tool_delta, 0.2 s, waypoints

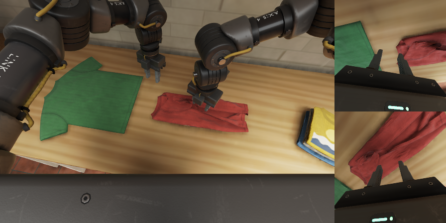R 134 530 335, 8 99 11, 79 1 -61, 45. L -64 536 481, 0 100 -9, 82 -5 -57, 43. Base. Head 0 60. Camera 645, 0 87 50, 100 0 0

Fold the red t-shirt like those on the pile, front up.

R479484501501504489497 L506507507499498488500 B500500500 E499500
